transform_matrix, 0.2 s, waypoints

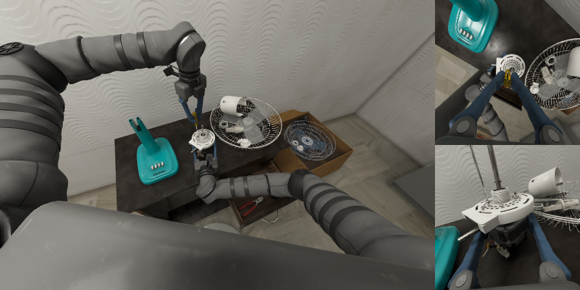R 508 149 344, 95 29 -11, 29 -96 -2, 92. L 499 169 536, -1 4 -100, 84 -54 -3, 13. Camera 91 12 942, 57 9 -81, 16 -99 0
right matrix: 0.112 0.287 0.951 0.508 0.010 -0.958 0.288 0.149 0.994 -0.022 -0.111 0.344; gripper: 0.092
left matrix: 0.539 0.842 -0.008 0.499 0.842 -0.538 0.038 0.169 0.028 -0.027 -0.999 0.536; gripper: 0.013

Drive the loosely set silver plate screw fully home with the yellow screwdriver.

right matrix: 0.113 0.288 0.951 0.508 0.011 -0.957 0.289 0.149 0.994 -0.022 -0.112 0.344; gripper: 0.083
left matrix: 0.911 0.413 0.006 0.499 0.413 -0.910 0.037 0.169 0.020 -0.031 -0.999 0.530; gripper: 0.000
